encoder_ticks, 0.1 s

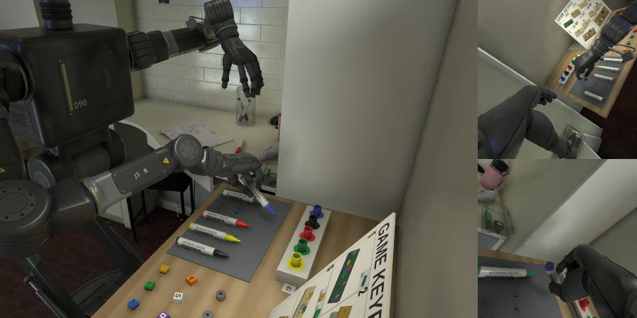R joints 62 25 -79 104 29 -39 31, 482 94 76, 33 28 -90, 47 78 42, 4, tips 14 32 125, 16 60 126, 7 44 64, -10 41 58, -22 41 52. L joints 110 86 -81 136 93 -74 28, 336 274 266, 0 -1 -100, -91 42 -1, 96, tips 15 12 123, 21 -106 124, 4 -106 125, -13 -107 122, -28 -104 102. Torso joints 294. Base. Camera 778 -550 513, -42 79 -45, 88 47 1
2755,2327,1147,3226,2375,1605,2406,4,14,32,125,16,60,126,7,44,64,-10,41,58,-22,41,52,3300,3031,1124,3598,3110,1207,2367,96,15,12,123,21,-106,124,4,-106,125,-13,-107,122,-28,-104,102,294,0,0,2048

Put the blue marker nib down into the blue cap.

2745,2295,1231,3135,2441,1624,2516,0,15,43,122,17,50,123,7,45,64,-10,41,58,-22,41,51,3298,3032,1122,3598,3109,1209,2366,96,15,12,123,21,-106,124,4,-106,125,-13,-107,122,-28,-104,102,295,0,0,2048
